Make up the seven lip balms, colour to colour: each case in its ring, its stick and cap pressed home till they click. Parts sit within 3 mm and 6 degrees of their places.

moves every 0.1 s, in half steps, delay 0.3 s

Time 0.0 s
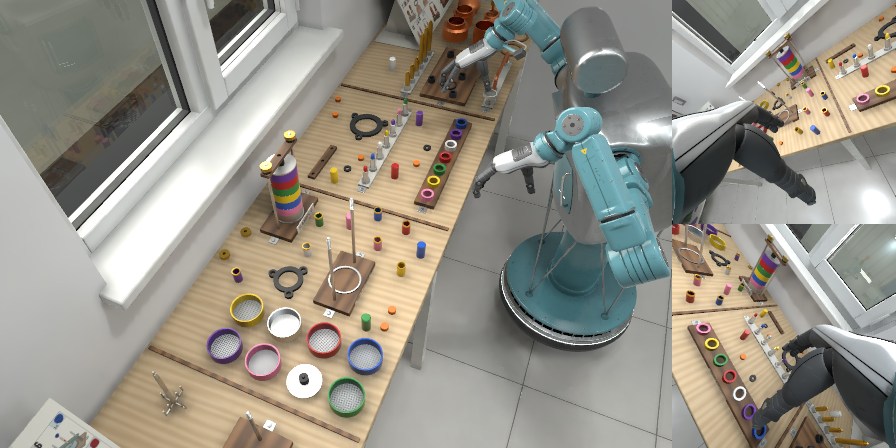C550 R573728565500600500400500504096t515488623i521606624m504606625e606693636 L578721461500600500600500496096t515512623i521394624m504394625e628714405

hold
Lm500502500
Li498500500m500519499
Li496500500m500544485
Li495500500m501555462
Lm502542456
Li498500500m502519468
Lm501505486
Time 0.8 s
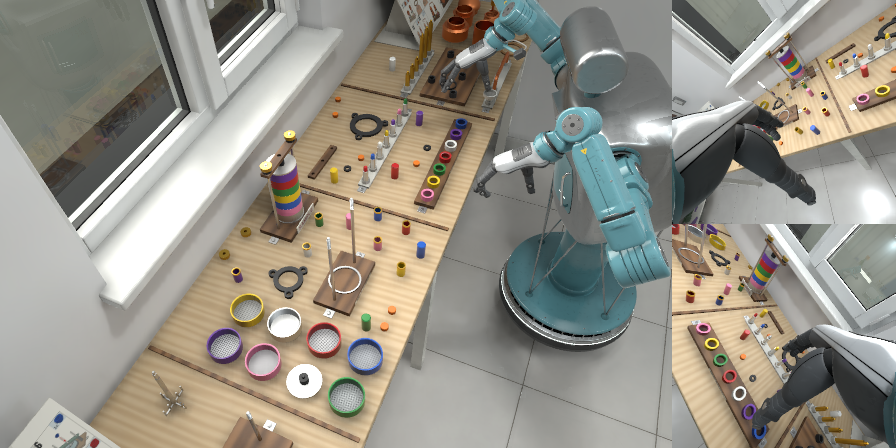C550 R573728565500600500400500504096t515488623i521606624m504606625e606693636 L578721461500600500600500496086t515512623i518395624m504427618e628714405

Lm500502493
Lm500500495
Rm500498500
Ri498500500m500481499
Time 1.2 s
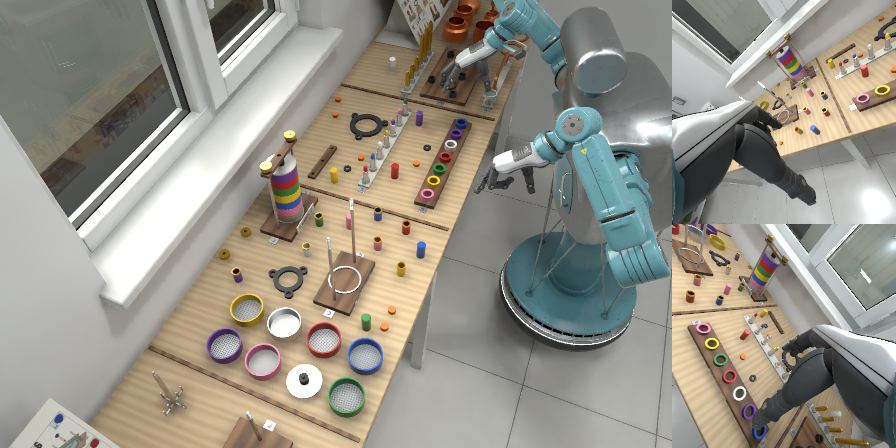C550 R573728565500600500400500504096t515488623i521606624m504606625e606693636 L578721461500600500600500496072t515512623i516395624m506456578e628714405

Ri496500500m500456485
Ri495500500m501444462
Rm502458456
Ri498500500m502481468
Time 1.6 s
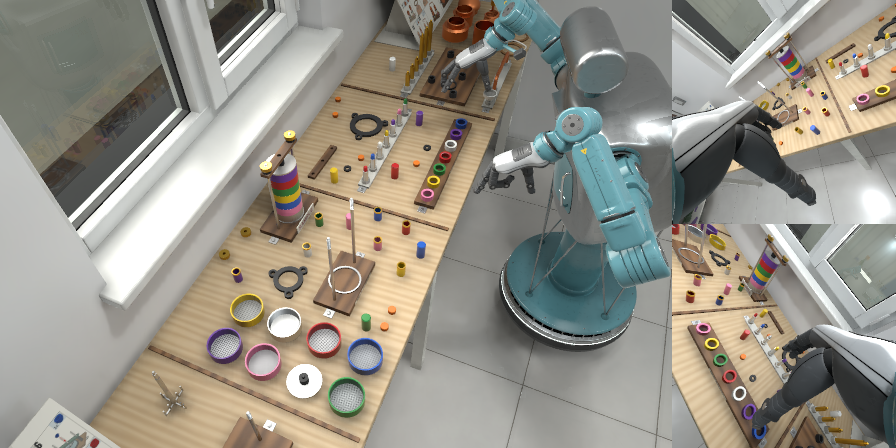C550 R573728565500600500400500504096t515488623i520606624m504595625e606693636 L578721461500600500600500496072t515512623i516395624m506456574e628714405

Rm501496486
Rm501499493
Ri499499500m500500495
R493506513t500506501i499494501 L487494502t500494501i499506501
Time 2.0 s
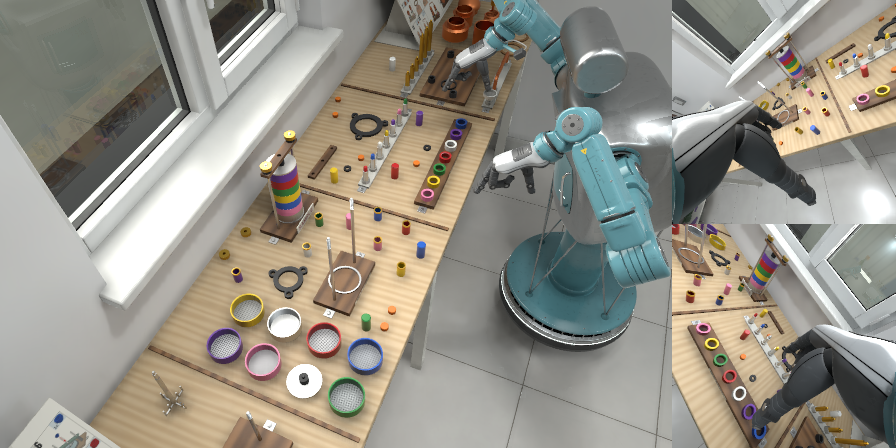C550 R573728565500600500400500504071t515488623i516604624m506544580e606693636 L578721461500600500600500496072t515512623i516395624m506456574e628714405

R484516531t500511501i500489501 L466486504t500489501i499511501
R473526552t500512501i500486501 L443478507t500488501i500511501
R463532568t500513500i500487500 L427472510t500487500i500512500
R459536575t500512500i500487500 L418468510t500487500i500513500
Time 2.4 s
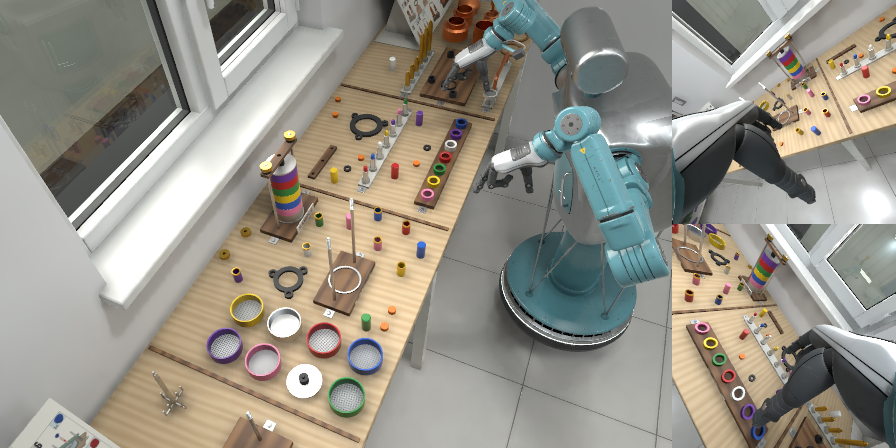C550 R572729566500600500400500504066t515491624i515601625m506544574e606694636 L576720461500600500600500496067t515509624i515398625m506456574e627713405

R458540577t500513500i500488500 L413466510t500487500i500513500
R458538577t500513500i500488500 L424470509t500487500i500513500e463472532
R459538579t500511500i500495500 L441478508t500493500i500507500e473476527
R466534569t500503500i500496500 L463484503499500503500t501476496i502523496m500500498
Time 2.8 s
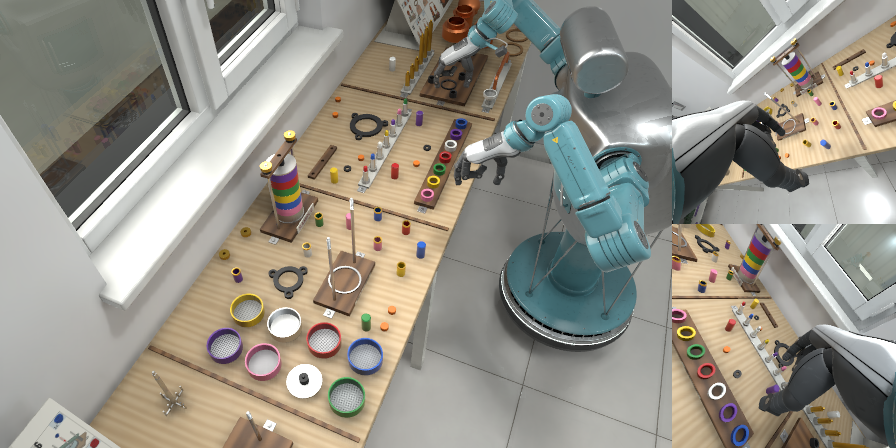C550 R565736581500600500400500504042t515507624i515584625m506544574e610703647 L560714463501600500600499496042t515493624i515415625m506456574e619708411

R472526555t500502500 L483494502t500499500i500502500m500500501
R481516534t500499500 Lt500499500i500502500m500500501
R492508515t501510498i501489498m500500498 Lt499507502i499491502m500500501
Rt500502500i500499500m500500501
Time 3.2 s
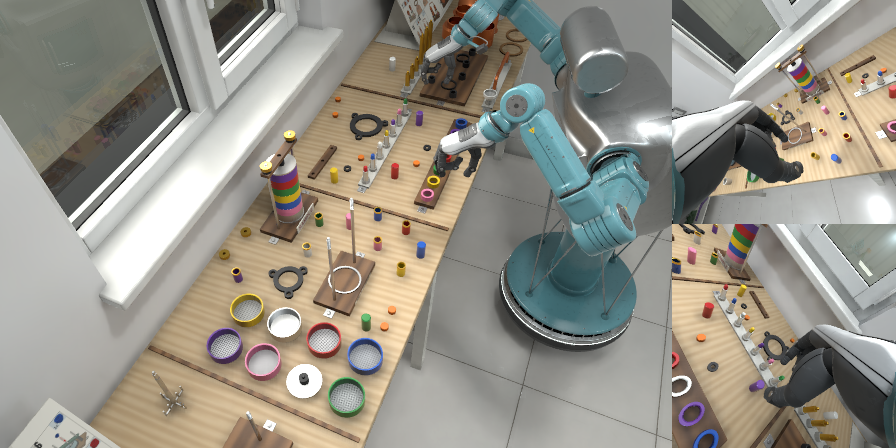C550 R557743596500600500400500504027t515517624i515576625m506544574e616713656 L549709464500600500600500495015t516475623i516433624m506456573e612703417

Rt500508499i500493499m500500499
Rt499497501i499505501m500500501 Lt500501500
B501501500
B503505499
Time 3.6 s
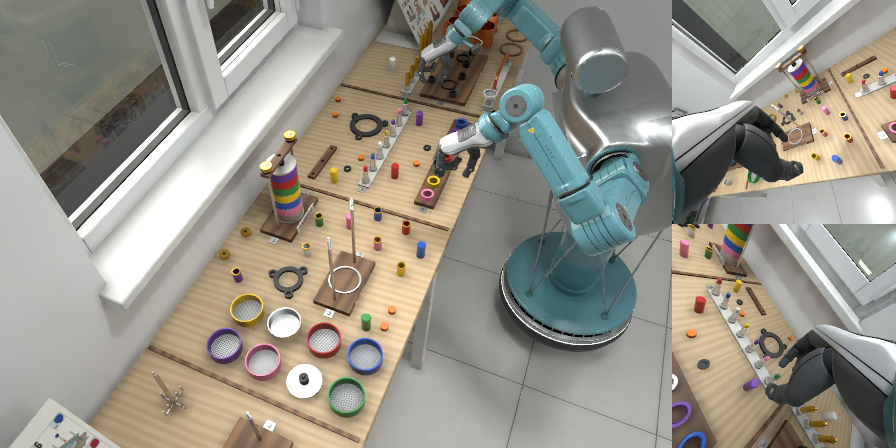C550 R555745599500600500400500504020t516522624i516570625m506543574e618716658 L549710464500600500600500495024t515480625i515426626m506456574e612703417

B506510499
B509516498
B512521498
B514526497
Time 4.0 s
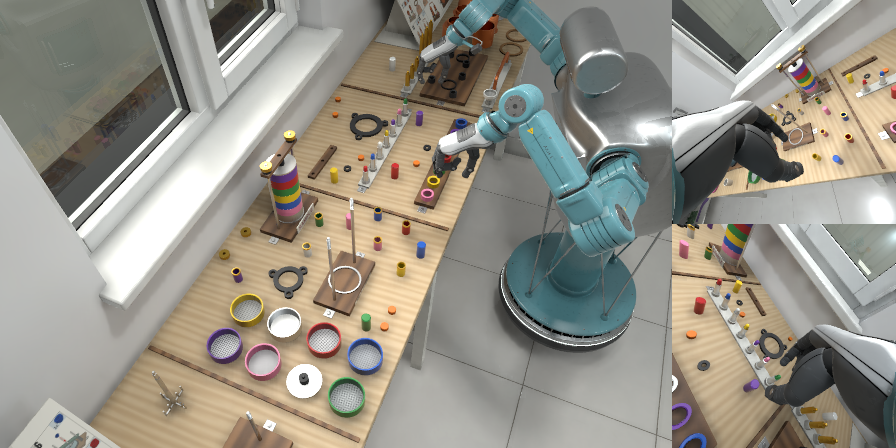C550 R555745598500600500400500505024t515520624i515574625m506544574e618716658 L548710464500600500600500495025t515481625i515426626m506456574e611703417

B517530496
B520534496
R499500498 B522538496
B524543495
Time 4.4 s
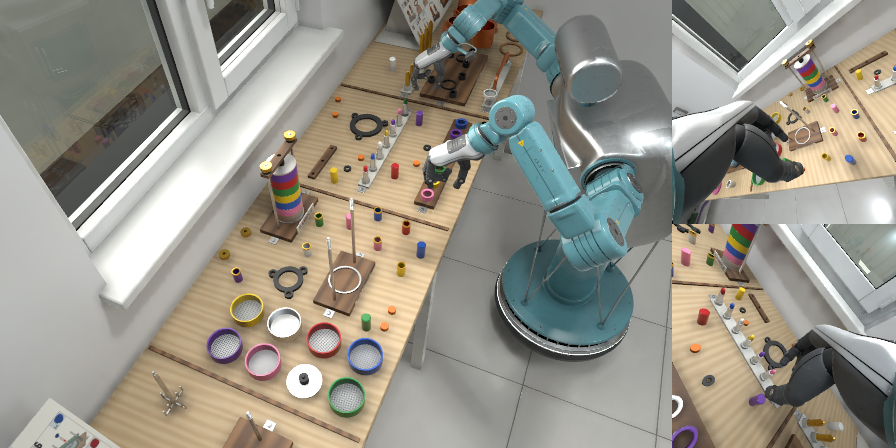C550 R549745590500600500400500505024t515520625i515574625m506544574e613716650 L541710455500600500600500495025t515481625i515426626m506456574e605703408

B526546494
B528549494
B530552494
B532555493
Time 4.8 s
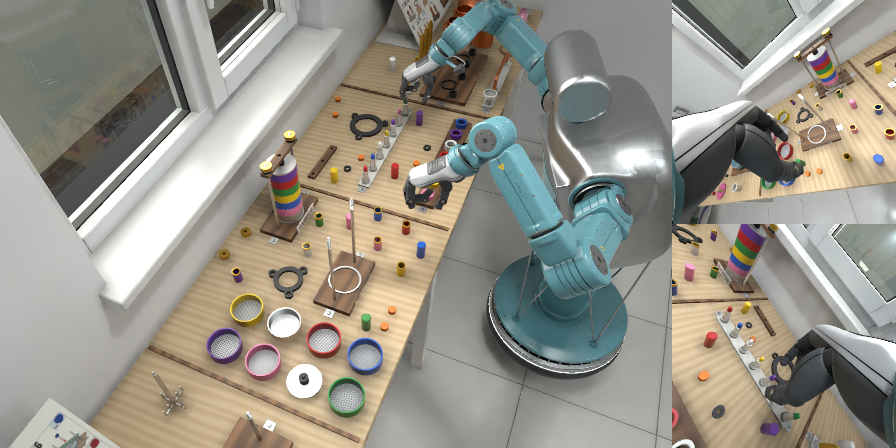C550 R539745574500600500400500507024t515520625i515574625m506544574e604715634 L529710440500600500600500493025t515481625i515426626m506456574e593703393

B533558493
B534559493
B535561493
L500500500 B535562493
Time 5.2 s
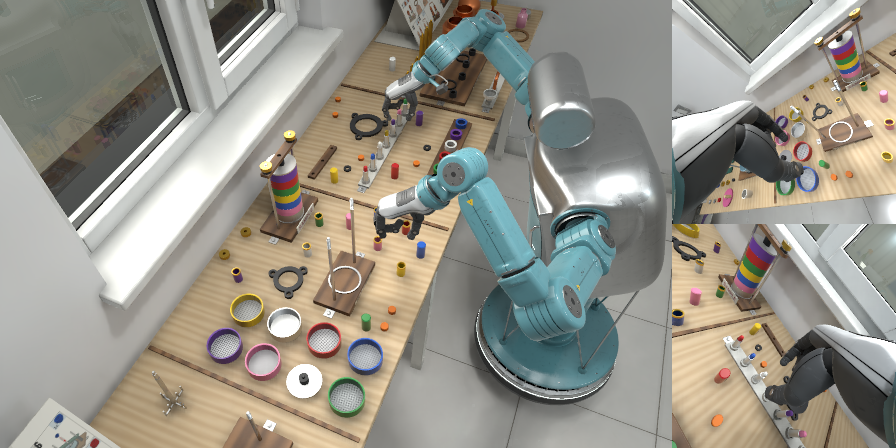C550 R525745554500600500400500509024t515520625i515574625m506544574e592715614 L513710420500600500600500491025t515481625i515426626m506456574e576703373

B536562492
B536562492
B536563493
B536562493
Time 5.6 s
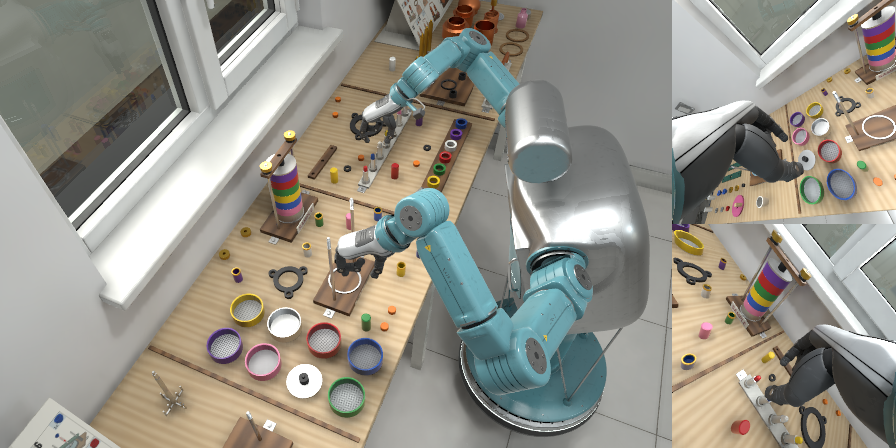C550 R509745531500600500401500511024t515520625i515574625m506544574e577715589 L493710397500600500599500489025t515481625i515426626m506456574e556703349

B535561493
B534559493
B533558493
B532556493
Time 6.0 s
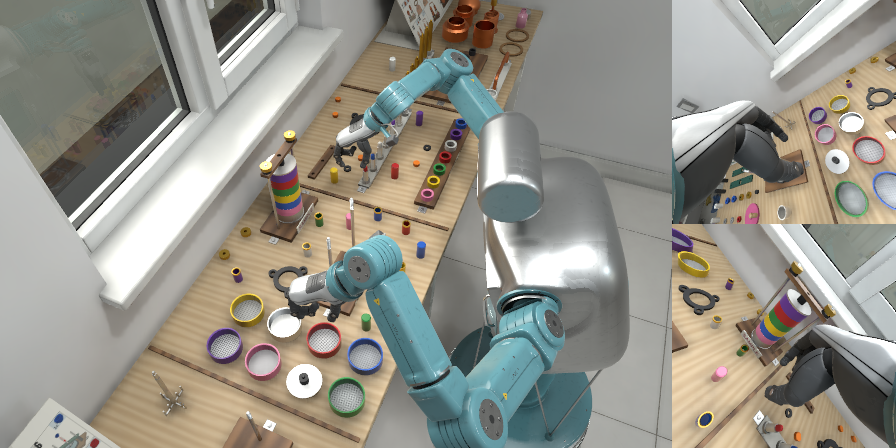C550 R491745509500600500401500513024t515520625i515574625m506544574e561715565 L473710375500600500599500487025t515481625i515426626m506456574e534703325

B530553493
B529550494
B527547495
B525543495
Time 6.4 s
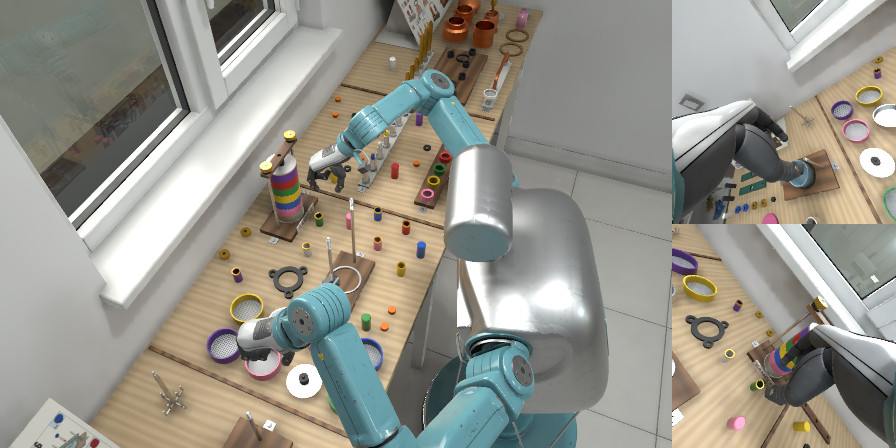C550 R475745488500600500401500515024t515520625i515574625m506544574e546715543 L454710355500600500599500484025t515481625i515426626m506456574e513703304

B522539495
B520535495
B518531496
B515526497
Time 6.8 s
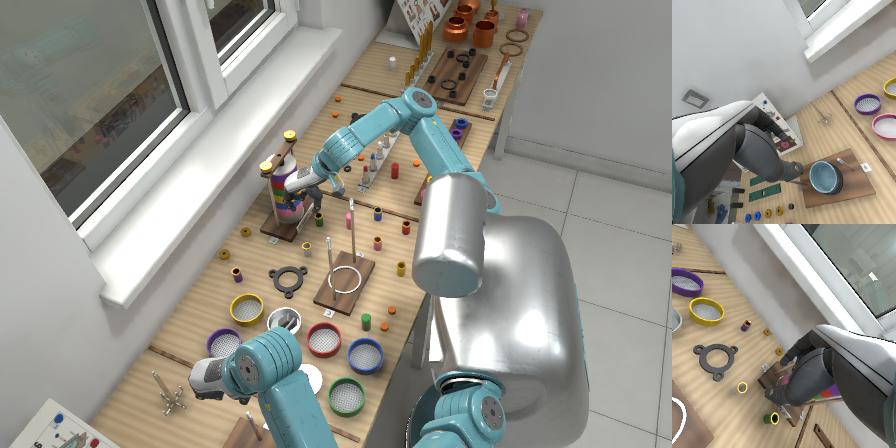C550 R462745472500600500401500517024t515520625i515574625m506544574e533715525 L438710339500600500599500483025t515481625i515426626m506456574e496703286

B512522498
B509517498
B507512499
B504506499
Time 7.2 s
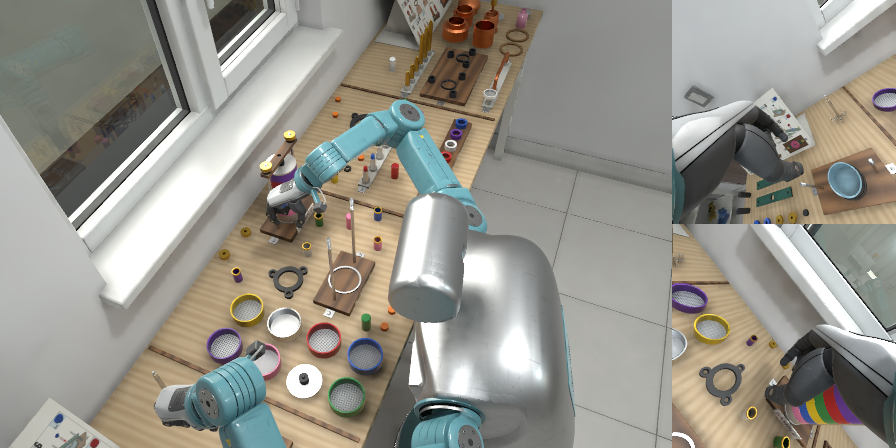C550 R453745462500600500402500518024t515520625i515574625m506544574e524715513 L428710329500600500598500482025t515481625i515426626m506456574e485703275

hold
hold
hold
hold
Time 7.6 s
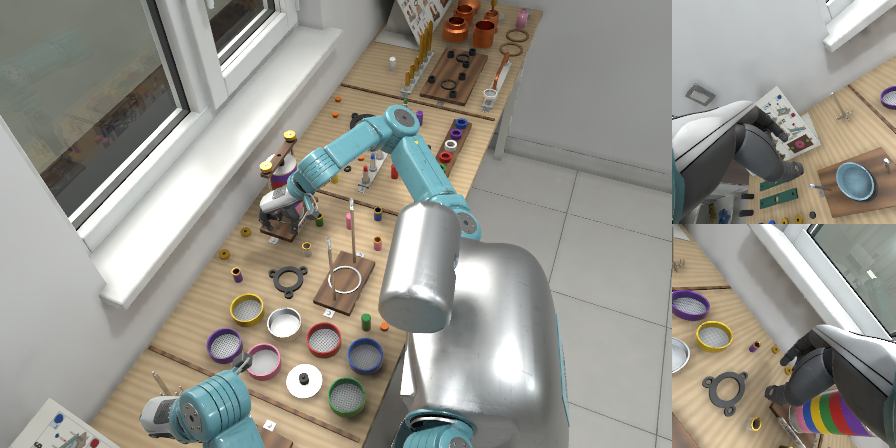C550 R450745458500600500402500519024t515520625i515574625m506544574e521715508 L424710326500600500598500481025t515481625i515426626m506456574e480703271

R480514497500496500500
R461526493500492500500
R439540491500490500500
R428546487500490500500
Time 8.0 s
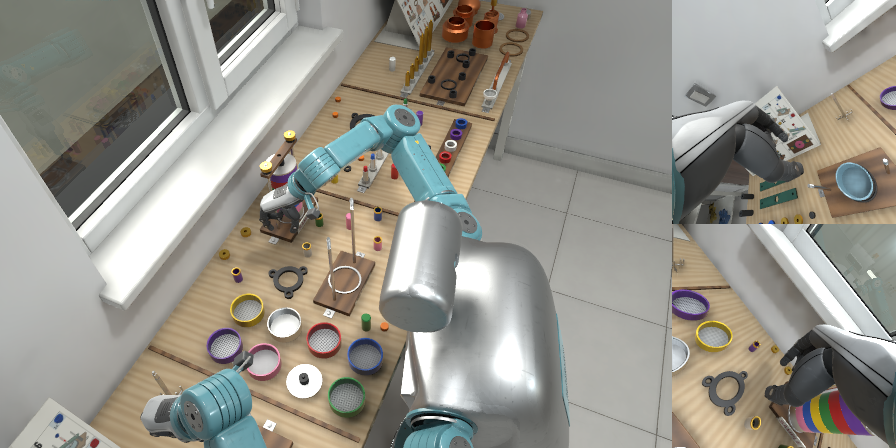C550 R450745459500600500402500518024t515520625i515574625m506544574e521715508 L425710326500600500598500481025t515481625i515426626m506456574e480703271

R424552487500490500500
R423552485501492502500
R423550485501492502500e451514471
R424548487500490500500e452514468
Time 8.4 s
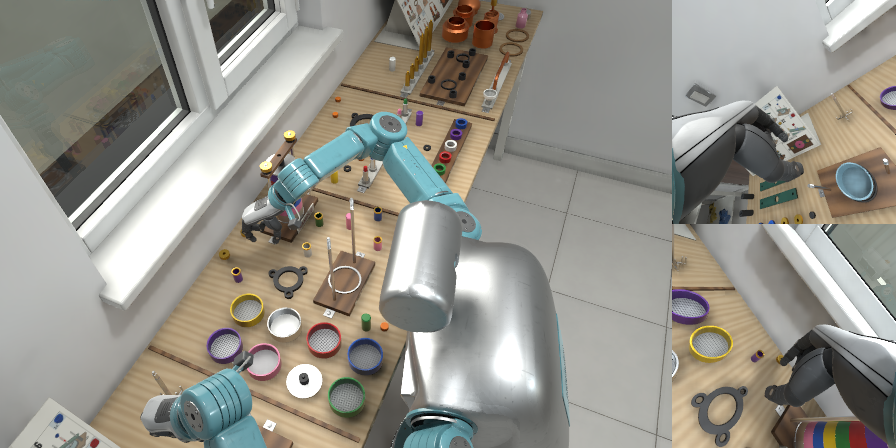C550 R437753456500600500401500511024t515520625i515574625m506544574e513718506 L425710326500600500598500481025t515481625i515426626m506456574e480703271

R436542490499490503500e462516474
R452534493499492503500
R473516496501494502500
hold
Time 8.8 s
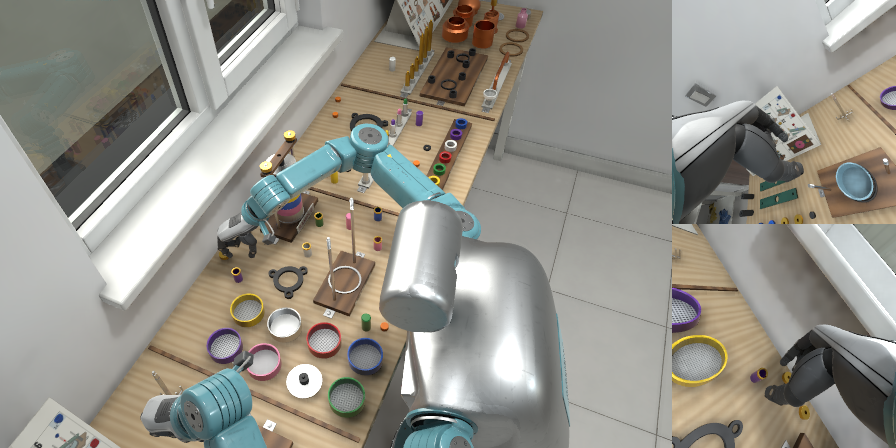C550 R421764454501600500400501504024t515520625i515574625m506544574e503722499 L425710326500600500598500481025t515481625i515426626m506456574e480703271

hold
hold
R500528504t500503500i500497500
R502556508498502501500t500505499
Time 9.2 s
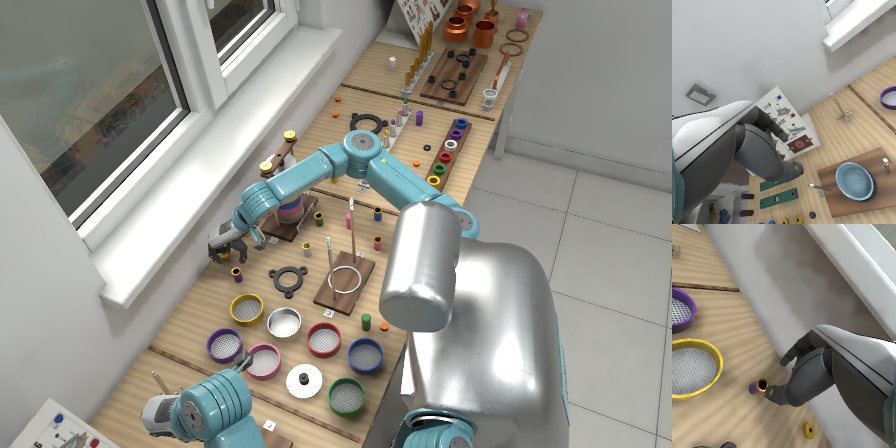C550 R416767453500600500400500501024t515520625i515574625m506544574e499724497 L425710326500600500598500481025t515481625i515426626m506456574e480703271

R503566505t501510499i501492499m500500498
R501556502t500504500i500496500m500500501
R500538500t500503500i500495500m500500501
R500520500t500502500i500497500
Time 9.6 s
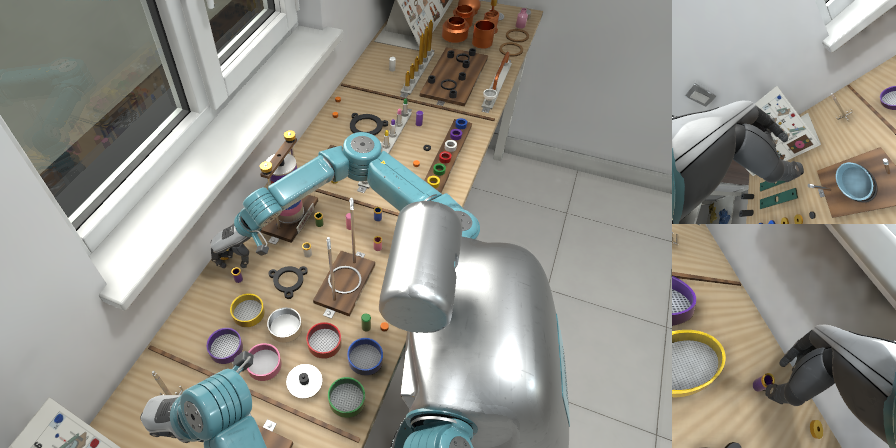C550 R416775454500600500400500502020t515523624i515572625m506544574e499727498 L425710326500600500598500481025t515481625i515426626m506456574e480703271

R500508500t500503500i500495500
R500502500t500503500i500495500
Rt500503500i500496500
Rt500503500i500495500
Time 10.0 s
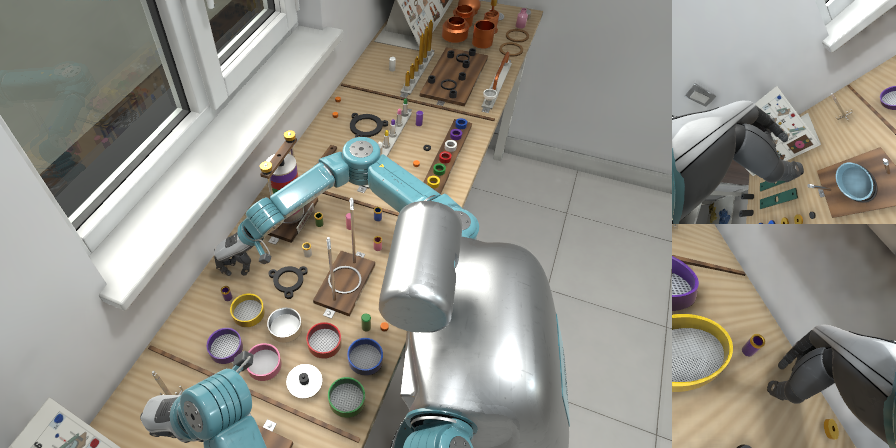C550 R416782454500600500400500502012t515528624i516566625m506543574e499731498 L425710326500600500598500481025t515481625i515426626m506456574e480703271

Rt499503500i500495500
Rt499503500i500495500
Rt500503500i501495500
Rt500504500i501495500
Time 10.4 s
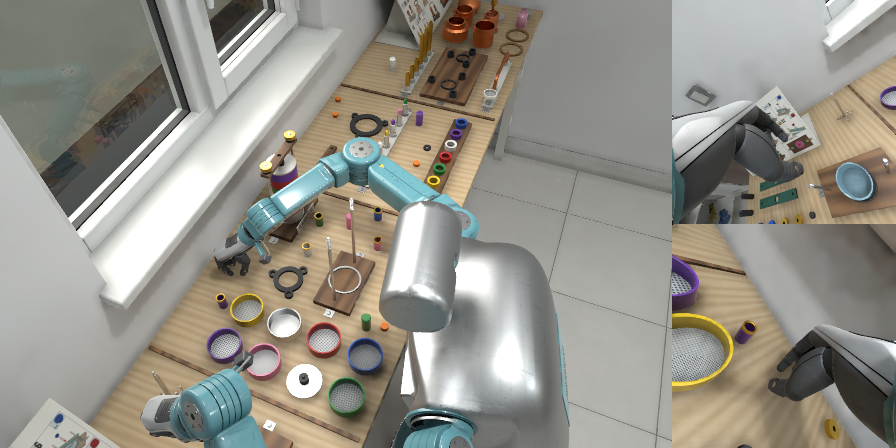C550 R416782454500600500400500502006t516531624i516560625m506543574e499731498 L425710326500600500598500481025t515481625i515426626m506456574e480703271

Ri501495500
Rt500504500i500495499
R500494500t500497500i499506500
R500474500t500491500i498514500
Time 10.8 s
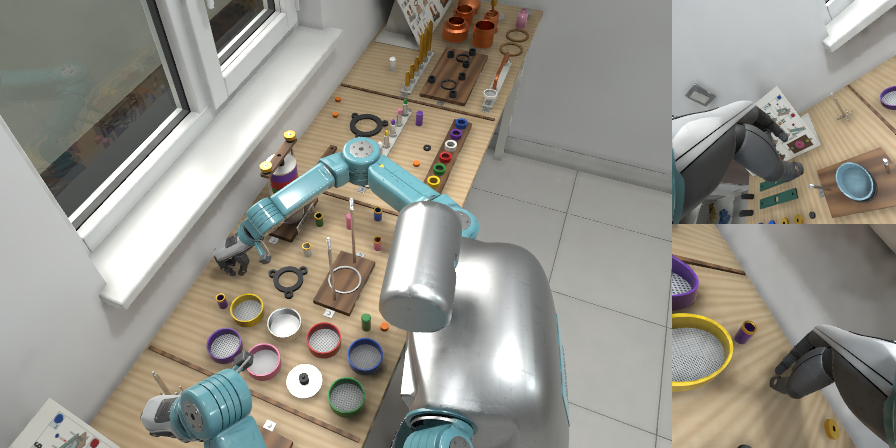C550 R416782454500600500400500502000t515535624i516555626m506543574e499731498 L425710326500600500598500481025t515481625i515426626m506456574e480703271

R503452496t500485500i499520500e501472497
R511432486t500486500i499517500
R522418469i500510500
R534416451
